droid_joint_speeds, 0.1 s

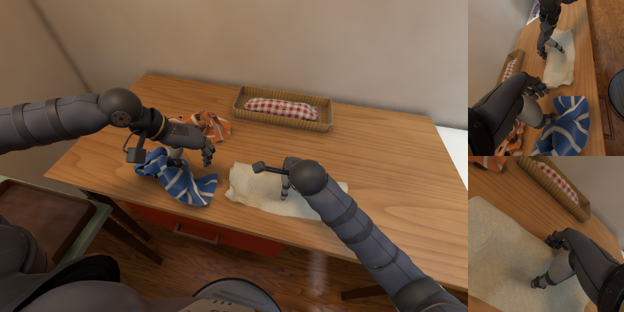R joints 29 19 -51 116 7 -96 54, 477 -51 861, -1 1 -100, 100 1 -1, 85, tips 15 -4 125, 21 96 125, 4 97 125, -13 98 122, -28 98 106. L joints 70 76 -76 131 86 -53 -6, 399 202 972, 0 1 -100, -50 86 1, 44, tips 14 -17 124, 21 -76 125, 4 -77 125, -12 -77 122, -28 -79 109. Torso joints 703. Base. Head 15 52. Camera 123 20 1408, 60 16 -79, 26 -97 0

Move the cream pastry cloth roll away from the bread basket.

[0.00, 0.00, 0.00, 0.00, 0.00, 0.00, 0.00, 0.16, 0.000, 0.000, 0.000, 0.000, 0.000, 0.000, 0.000, 0.000, 0.000, 0.000, -0.016, 0.000, 0.000, 0.000, 0.000, 0.00, 0.00, 0.00, 0.00, 0.00, 0.00, 0.00, 0.54, 0.000, 0.000, 0.000, 0.000, 0.000, 0.000, 0.000, 0.000, 0.000, 0.000, 0.000, 0.000, 0.000, 0.000, 0.000, 0.000, 0.000, 0.000, 0.00, 0.00, 0.00]
